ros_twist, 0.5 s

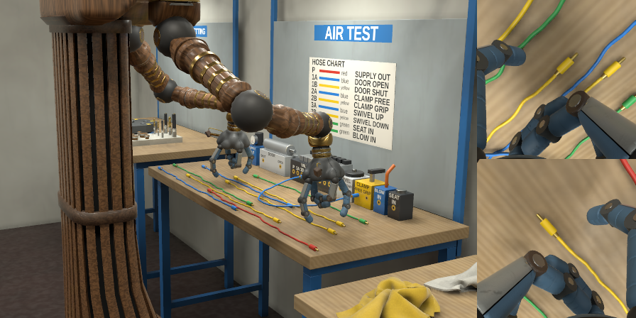R 484 -495 57, 1 -18 -98, -4 98 -18, 0, tips 0 35 115, 64 0 179, 0 -8 138, -65 0 179. L 486 183 58, 0 17 -99, -1 99 17, 0, tips 0 -35 114, 64 0 179, 0 8 137, -64 0 179. Base. Camera -643 -2087 628, 45 87 -20, 89 -46 0

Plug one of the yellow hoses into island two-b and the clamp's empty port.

right_twist: {linear: {x: 0.006, y: 0.001, z: -0.036}, angular: {x: 0.02, y: 0.00, z: -0.06}}
right_gripper: {position: 0.000}
right_thumb: {thumb_x: 0.000, thumb_y: 0.001, thumb_z: -0.014}
right_index: {index_x: 0.000, index_y: 0.000, index_z: 0.000}
right_middle: {middle_x: 0.000, middle_y: 0.013, middle_z: 0.018}
right_ring: {ring_x: 0.000, ring_y: 0.000, ring_z: 0.000}
left_twist: {linear: {x: 0.001, y: 0.007, z: -0.038}, angular: {x: 0.00, y: 0.01, z: -0.04}}
left_gripper: {position: 0.000}
left_thumb: {thumb_x: 0.000, thumb_y: 0.001, thumb_z: -0.009}
left_index: {index_x: 0.000, index_y: 0.000, index_z: 0.000}
left_middle: {middle_x: 0.000, middle_y: -0.013, middle_z: 0.019}
left_ring: {ring_x: 0.000, ring_y: 0.000, ring_z: 0.000}
cmd_vel: {linear: {x: 0.000, y: 0.000}, angular: {z: 0.000}}
